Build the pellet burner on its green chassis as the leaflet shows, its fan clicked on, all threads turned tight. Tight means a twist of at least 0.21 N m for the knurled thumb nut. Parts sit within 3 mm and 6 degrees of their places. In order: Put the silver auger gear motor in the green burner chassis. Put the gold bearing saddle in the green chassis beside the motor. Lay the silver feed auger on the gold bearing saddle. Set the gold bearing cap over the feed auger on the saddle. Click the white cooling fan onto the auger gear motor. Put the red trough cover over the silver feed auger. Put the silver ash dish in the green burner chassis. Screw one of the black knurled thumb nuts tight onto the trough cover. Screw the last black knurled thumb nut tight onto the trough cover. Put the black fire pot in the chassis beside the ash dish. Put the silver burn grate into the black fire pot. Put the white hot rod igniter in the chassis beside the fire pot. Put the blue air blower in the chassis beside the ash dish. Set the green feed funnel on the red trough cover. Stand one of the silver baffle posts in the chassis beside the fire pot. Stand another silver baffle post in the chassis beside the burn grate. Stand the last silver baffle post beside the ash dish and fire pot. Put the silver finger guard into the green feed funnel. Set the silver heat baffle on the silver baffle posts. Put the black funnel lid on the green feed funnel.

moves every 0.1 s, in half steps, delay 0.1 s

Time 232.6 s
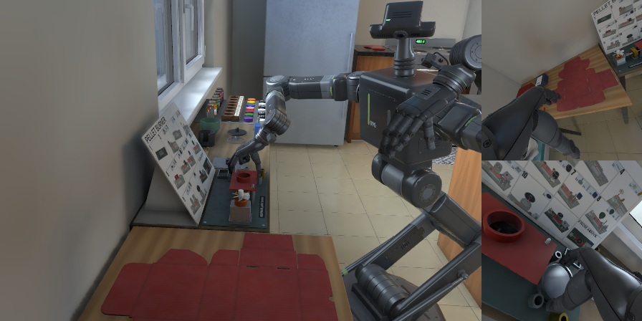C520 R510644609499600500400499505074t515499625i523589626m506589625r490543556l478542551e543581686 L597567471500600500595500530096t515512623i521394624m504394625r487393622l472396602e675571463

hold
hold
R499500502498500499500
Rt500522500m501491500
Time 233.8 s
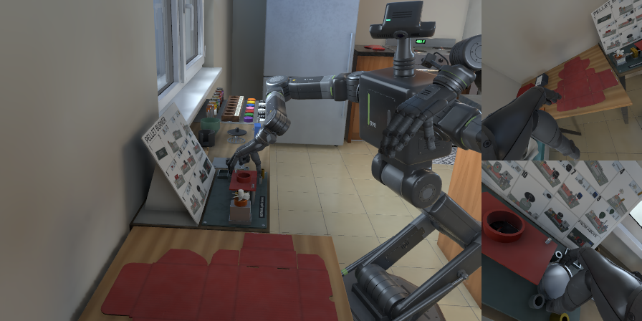C520 R510644609499600501400499505077t515498624i524590625m506590625r490543556l478542551e543581685 L597567471500600500595500530096t515512623i521394624m504394625r487393622l472396602e675571463

R500484503t500499500i500502500m500502500
R500472503t500498500i500503500m500503500
R502474501t500495500i500508500m500509500r500498502l500499502
Rt500496500r500499504
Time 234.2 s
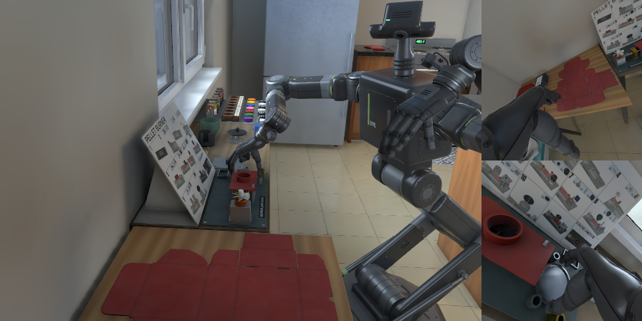C520 R511640609499600501400499505086t515494624i524595626m506595626r490543556l478542551e543580686 L597567471500600500595500530096t515512623i521394624m504394625r487393622l472396602e675571463

R500498503498500499500t500499500r500497504l501498505
R499500502t500502500i500501500r500499506l501497504
Rt500501500r500499503l501499505
R500486506500496500500t500504500i500495500m500495500r500500505l501499504
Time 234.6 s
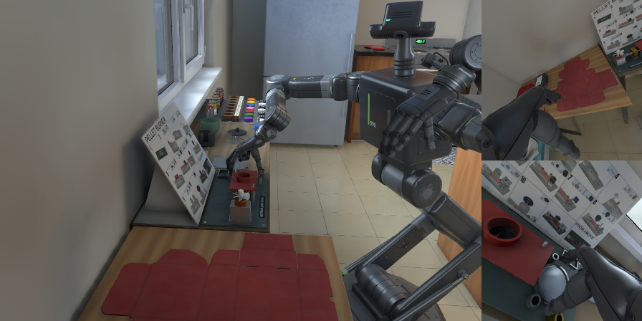C520 R511640609500600500400500505091t515494624i524599625m506600626r490540562l478539557e543580686 L597567471500600500595500530096t515512623i521394624m504394625r487393622l472396602e675571463

R501464514500490500500t500509500i500489500m500489500
R503454542500480500500t500511500i500489500m500489500
R509464579500470500500t500510500i500489500m500488500
R512480613500458500500t500510500i500489500m500488500
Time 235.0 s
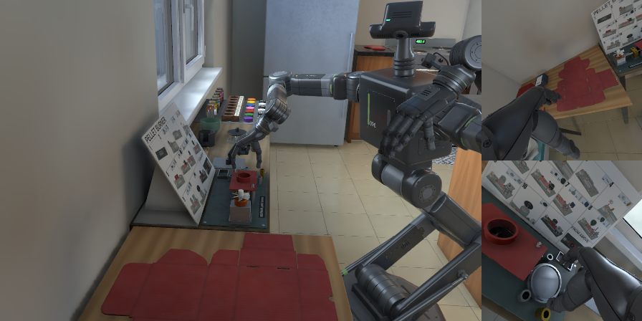C520 R511634614500600500400500496069t515504625i524588626m506589626r490540566l479539559e545577691 L596567470500600500595500530096t515512623i521394624m504394625r487393622l472396602e675571463

R515492628498446499500t500511500i500489500m500488500
R513496629498442499500t500510500i500490500m500490500
R514500622500442500500t500509500i500494500
R512500613500444500500t500501499m500498499
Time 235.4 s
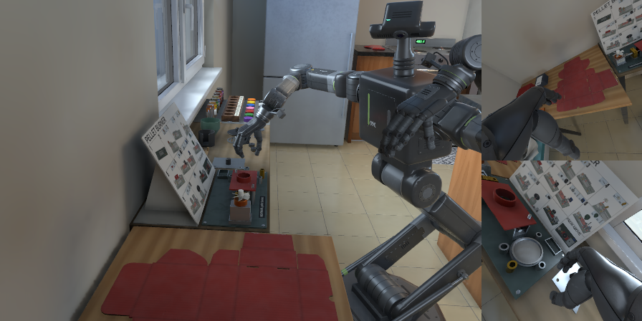C520 R514633641500600500410500457041t515518625i524573626m506574626r490540566l479539560e575572719 L597566471500600500595500530096t515512623i521394624m504394625r487393622l472396602e675571463

R510500606500446500500t500499500m500499500
R507498603500448500500t500499500i500499500
R508498601500448500500t501509499i500495499m500496499r500500499l500501499
R510498603500448500500t500503500i500500499m500499500r500500501l500501500
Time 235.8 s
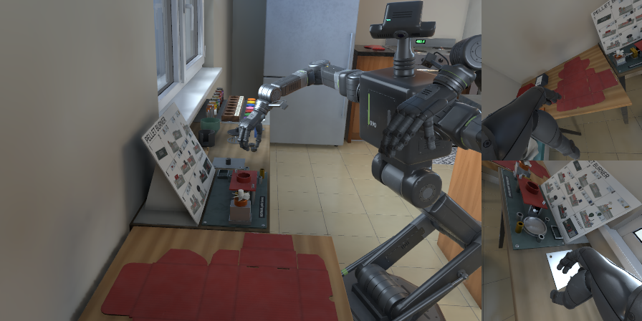C520 R516633661500600500430500429037t515519624i524571625m506572625r490540566l479539559e592569726 L597567471500600500595500530096t515512623i521394624m504394625r487393622l472396602e675571463

R511502607500450500500t500505499i500498499m500498499r501500500e539504512
R511508607500452500500t500499500i500502500m500502500r500500501
R509518600500458500500i500502501
R507534575500468500500
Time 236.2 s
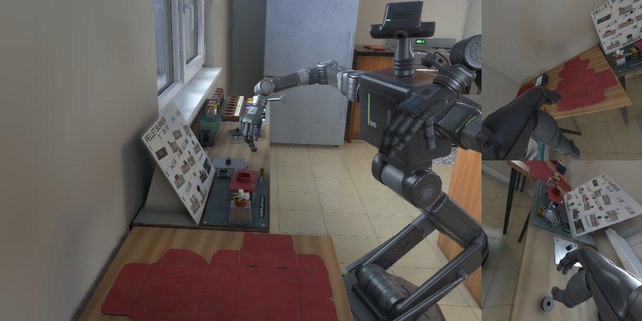C520 R518634680500600500453500412034t515522624i524571625m506572625r490540566l479539559e598569727 L597567471500600500595500530096t515512623i521394624m504394625r487393622l472396602e675571463

R503540542500480500500
R501530517501488498500
hold
hold
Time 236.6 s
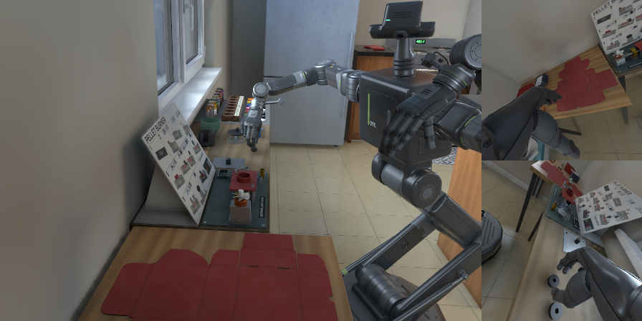C520 R519640688501600500465500406036t515522624i524573626m506573625r490540566l479540559e596570727 L597566471500600500595500530096t515512623i521394624m504394625r487393622l472396602e675571463

hold
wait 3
R498500496
hold
hold
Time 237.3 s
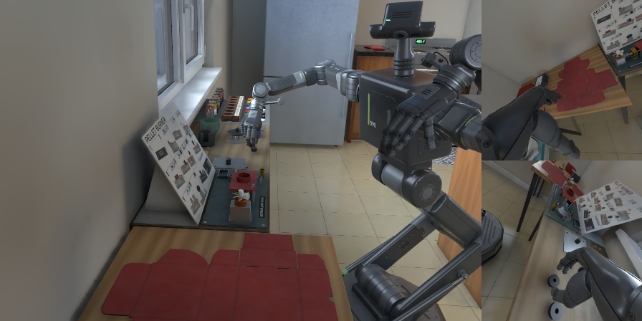C520 R519640688500600500465500406036t515522624i524573626m506573625r490540566l479540559e596570727 L597566471500600500595500530096t515512623i521394624m504394625r487393622l472396602e675571463

hold
R499508502
R499520502499502502500
R497528500
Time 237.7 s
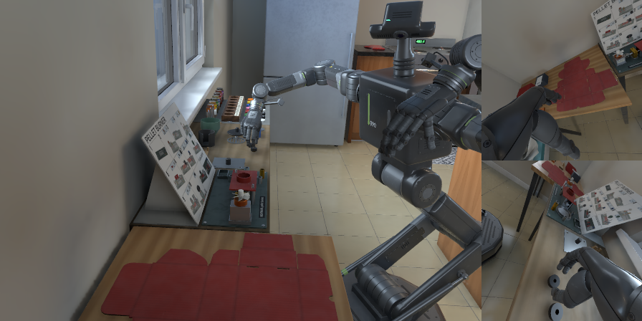C520 R519641688500600500465500406036t515522624i524573626m506573625r490540566l479540559e596570727 L597566471500600500595500530096t515512623i521394624m504394625r487393622l472396602e675571463

R498528499
R500518500
hold
hold
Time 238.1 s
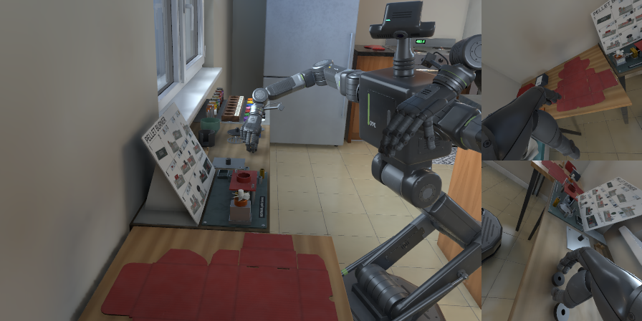C520 R519646688500600500464500407036t515522624i524573626m506573625r490540566l479540559e594570726 L597566471500600500595500530096t515512623i521394624m504394625r487393622l472396602e675571463

hold
R500500497t500504501i500494500m500496501
hold
Rt500504500i500494500m500495500
Rt500506500i500494500m500494500
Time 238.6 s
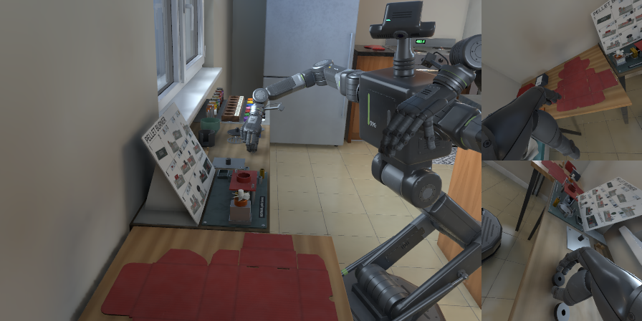C520 R519646688500600500464500407028t515525625i524567626m506569626r490540566l479540559e594570726 L597566471500600500595500530096t515512623i521394624m504394625r487393622l472396602e675571463

Ri500494500m500494500
Rt499500500m500495500
Ri500499499m500494499
Rt500506499i499496499m500498499
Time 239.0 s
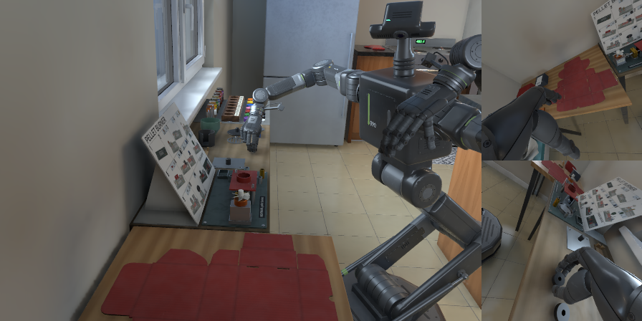C520 R519646688500600500464500407022t515525625i524563626m506562626r490540566l479540559e594570726 L597566471500600500595500530096t515512623i521394624m504394625r487393622l472396602e675571463

Rt502516496i499493498m500497498r500500498l500500498
Rt502520495i499491498m500495498r500500497
Rm499494497r500500497l501500497
Ri498490497m499493497r500500497
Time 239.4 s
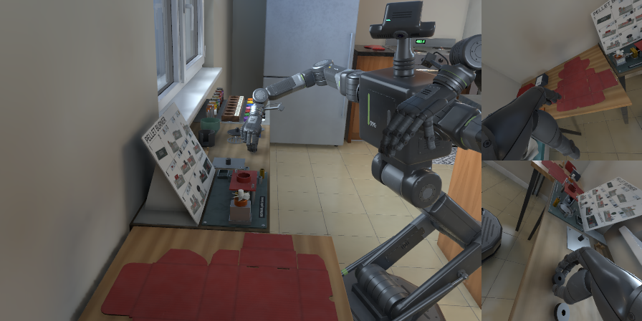C520 R519646688500600500464500407019t515529625i525563626m506563625r490540564l479540557e594570726 L597566471500600500595500530096t515512623i521394624m504394625r487393622l472396602e675571463

Rt502516495r500500497l501501498
R498494499r500500497l500500498
R498476499
R498454496r500501497l500500498
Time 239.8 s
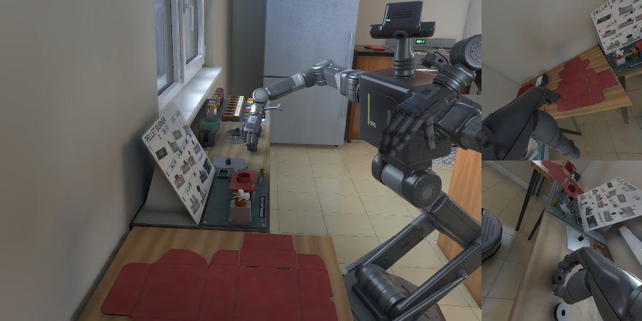C520 R519645688500600500464500407019t515529624i524563626m506562625r490540561l479540555e594570726 L597566471500600500595500530096t515512623i521394624m504394625r487393622l472396602e675571463

R499426486
R499410473i498489496r500501497l500501498
R499404449
R497414426t502518495r500501498l500501498
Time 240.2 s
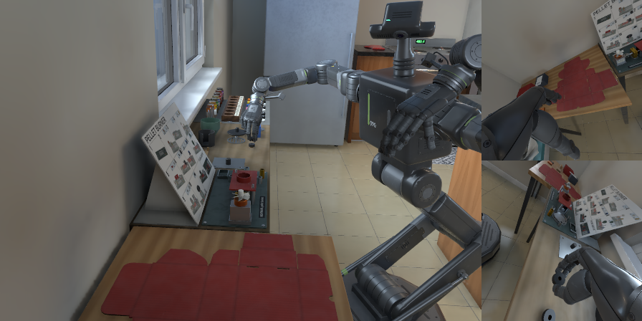C520 R519631684500600500464499407019t515528624i524563626m506562625r490541557l478541553e597569727 L597566471500600500595500530096t515512623i521394624m504394625r487393622l472396602e675571463

R497432405
R497450395r500502499l500501499
R497468387t502519494
R498480382i499488496m500493497r499501500
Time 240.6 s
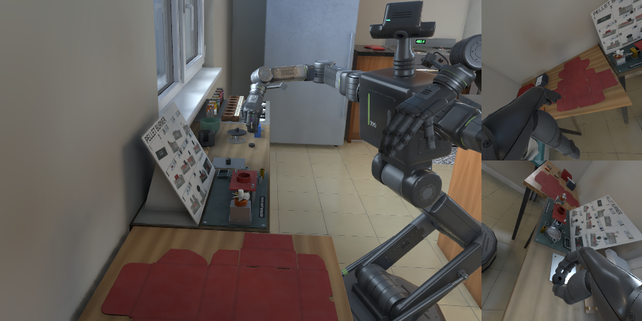C520 R518618666500600500464500407019t515529624i524563626m506562625r490542556l478542551e593569726 L597567471500600500595500530096t515512623i521394624m504394625r487393622l472396602e675571463

R498490382498502499500t502520494
R498494382
R499498381t503520494e422494465
R499498381
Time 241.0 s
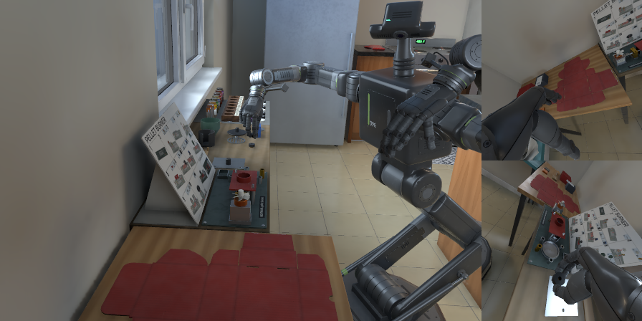C520 R518616643500600500463500407018t514529624i525563626m506562625r490543556l478542551e580569722 L597567471500600500595500530096t515512623i521394624m504394625r487393622l472396602e675571463

R499498384t503521493i497488496m500492497
R499500384500502500500t503522493i497487496
R498500382
R499498381
